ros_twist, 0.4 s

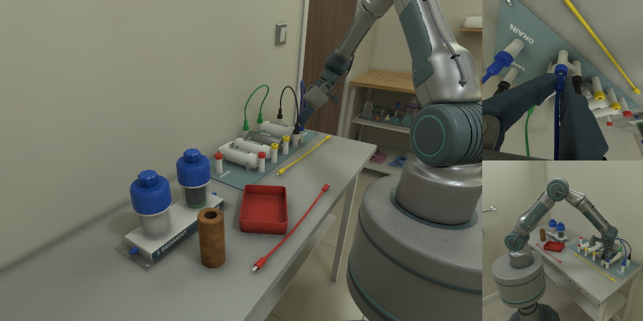R 614 -145 101, 28 34 -90, -71 70 5, 12. Base. Camera -206 664 508, 75 -48 -46, -54 -84 0

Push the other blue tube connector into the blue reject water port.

twist: {linear: {x: 0.002, y: 0.002, z: -0.010}, angular: {x: 0.00, y: 0.00, z: 0.00}}
gripper: {position: 0.000}
cmd_vel: {linear: {x: 0.000, y: 0.000}, angular: {z: 0.000}}
